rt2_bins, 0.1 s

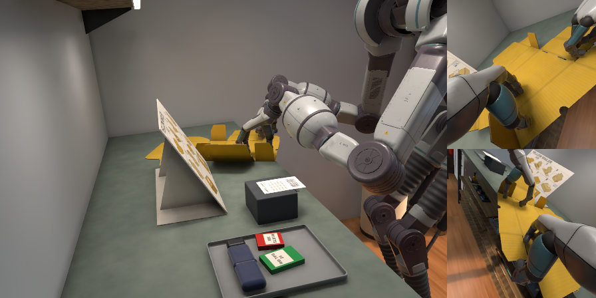R 510 -349 2, 4 10 -99, 71 70 10, 28, tips 23 24 134, 25 91 135, 9 55 93. L 588 -114 23, 0 -1 -100, -89 46 0, 62, tips 21 -17 154, 30 -99 155, 5 -99 155. Base. Camera 751 1185 489, -2 -95 -32, -100 5 -8

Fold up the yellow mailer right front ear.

0 129 128 129 128 128 128 227 128 128 128 128 128 128 128 128 128 128 128 128 128 128 128 122 128 128 128 128 128 128 128 128 128 128 128 128
